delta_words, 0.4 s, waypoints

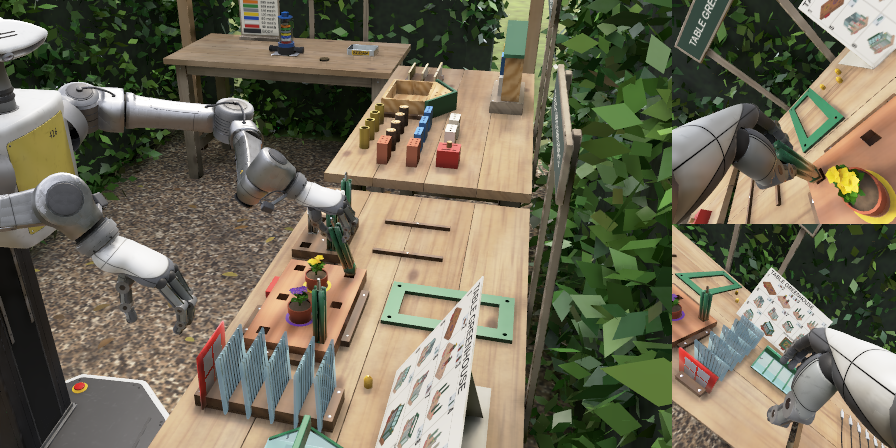R -289 624 839, 0 100 0, 99 0 -15, 68, tips 12 9 134, 25 93 136, 6 93 136, -11 93 132. L -2 770 1340, 28 94 18, -94 22 26, 19, tips 16 -32 134, 25 -67 135, 6 -67 136, -11 -61 131. Base. Camera 926, 0 48 88, 100 1 0

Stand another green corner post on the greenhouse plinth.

R right 0 open 1t500500500i500500500m500500500r500499500 L left 3 down 5 near 2 tipleft 1 close 15t501483495i499508497m500509497 B500500500
